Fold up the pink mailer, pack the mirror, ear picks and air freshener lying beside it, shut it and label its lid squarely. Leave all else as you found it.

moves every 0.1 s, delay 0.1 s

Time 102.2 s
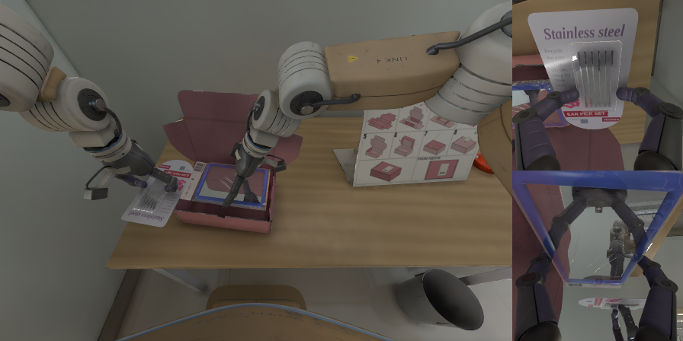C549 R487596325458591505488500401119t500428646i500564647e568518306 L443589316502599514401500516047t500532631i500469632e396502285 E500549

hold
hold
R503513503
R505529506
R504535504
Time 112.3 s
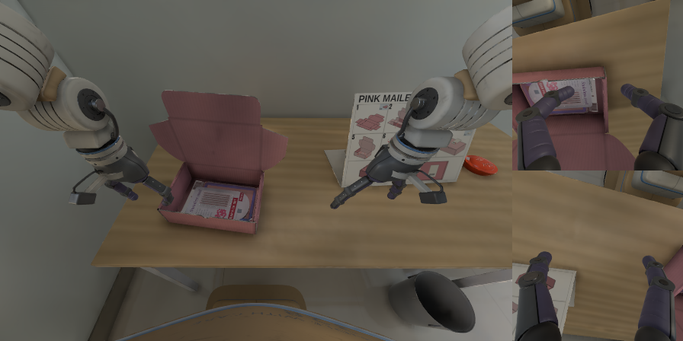C549 R567589310500600500402500481126t500426646i500573647e611502286 L442590308500600500401500517063t500540640i500460641e393503286 E500549

B499440507
B499436507
B500435507
B500437507
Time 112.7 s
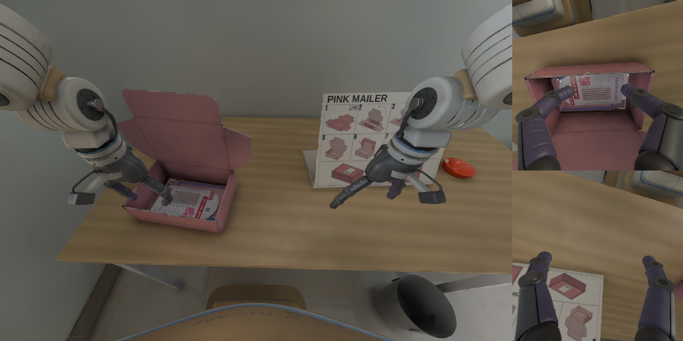C549 R566589310500600500402500481126t500426646i500573647e609502286 L441589308500600500401500517063t500540640i500460641e391503286 E500549

B500439507
B500445507
B500451506
B500461505
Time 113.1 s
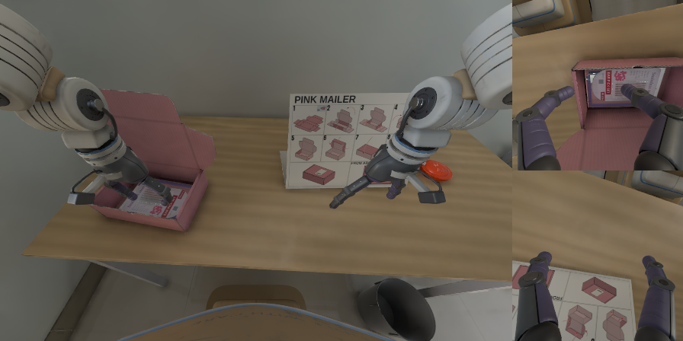C549 R566589310500600500402500481126t500426646i500573647e611502287 L441589308500600500401500517063t500540640i500460641e394503285 E500549

B500470503
B499481502
B499491502
B498490506
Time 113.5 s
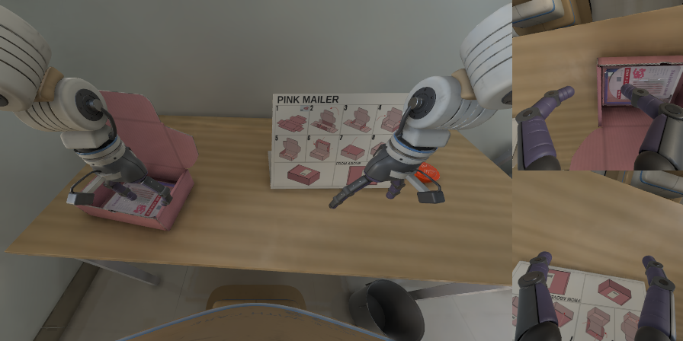C549 R566589310500600500402500481126t500426646i500573647e611502287 L440589308500600500401500517063t500540640i500460641e393503285 E500549

B495479513
B493468519
B492466520
B493473516
